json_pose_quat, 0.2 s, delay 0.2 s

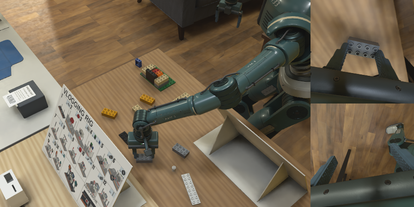R 308 -357 83, 0 -1 -100, -99 16 0, 110. L 477 561 31, -1 0 -100, 95 31 -1, 57. Base. Camera 204 1268 1144, 21 -65 -73, -95 -30 0
{"right": {"position": [0.308, -0.357, 0.083], "rotation": [0.002, 0.646, -0.763, 0.002], "gripper": 0.110}, "left": {"position": [0.477, 0.561, 0.031], "rotation": [0.004, -0.587, -0.810, 0.001], "gripper": 0.057}, "base": [0.000, 0.000, 0.000]}

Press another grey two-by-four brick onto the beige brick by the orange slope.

{"left": {"position": [0.484, 0.507, 0.067], "rotation": [0.004, -0.561, -0.828, -0.001], "gripper": 0.046}}
